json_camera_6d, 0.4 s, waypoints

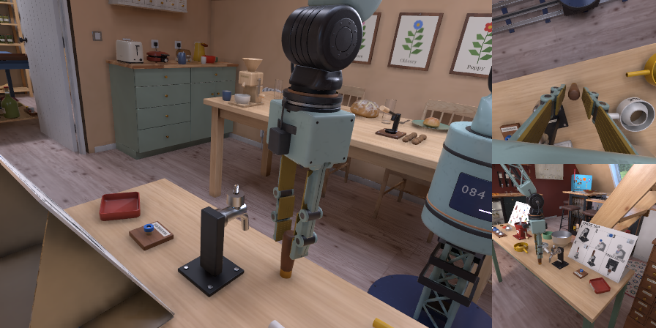R 83 132 580, -7 93 37, 44 37 -82, 45. Camera 421, 7 -92 -37
{"arm": {"position": [0.083, 0.132, 0.580], "rotation": [0.897, -0.103, 0.430, 0.436, 0.366, -0.822], "gripper": 0.045}}

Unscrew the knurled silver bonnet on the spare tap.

{"arm": {"position": [0.085, 0.093, 0.564], "rotation": [0.994, 0.095, -0.057, -0.088, 0.369, -0.925], "gripper": 0.045}}
